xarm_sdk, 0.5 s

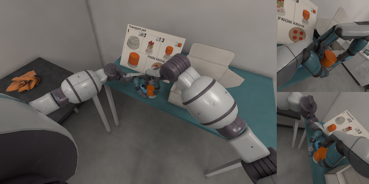R 576 200 131, 1 -2 -100, 61 79 -1, 49, tips 21 22 153, 34 91 155, 9 91 154. L 581 210 88, -26 -84 -48, -96 29 1, 43, tips 22 -15 154, 22 -102 155, 9 -54 93. Base. Head 29 50. Camera 121 37 674, 56 31 -77, 48 -88 0
right.set_servo_cartesian([576.5, 199.7, 131.3, -179.4, 1.0, 142.4])
right.set_gripper_position(347)
right.move_thumb(21.3, 22.3, 153.2)
right.move_index(33.9, 91.5, 155.1)
right.move_middle(8.7, 91.3, 154.3)
left.set_servo_cartesian([580.9, 209.6, 87.6, 178.5, -61.2, -105.5])
left.set_gripper_position(306)
left.move_thumb(21.6, -14.6, 153.6)
left.move_index(21.6, -101.5, 154.7)
left.move_middle(8.6, -54.2, 92.7)
base.move(0.0, 0.0, 0.0)
head.move(28.8, 50.5)

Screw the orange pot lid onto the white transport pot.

right.set_servo_cartesian([577.7, 200.3, 131.5, -179.7, -0.4, 186.8])
right.set_gripper_position(242)
right.move_thumb(24.7, 57.4, 144.1)
right.move_index(31.6, 72.4, 151.0)
right.move_middle(8.1, 74.4, 149.2)
left.set_servo_cartesian([584.7, 206.8, 88.3, 178.5, -61.3, -135.3])
left.set_gripper_position(307)
left.move_thumb(21.5, -14.8, 153.6)
left.move_index(21.7, -102.4, 154.6)
left.move_middle(8.7, -54.2, 93.1)
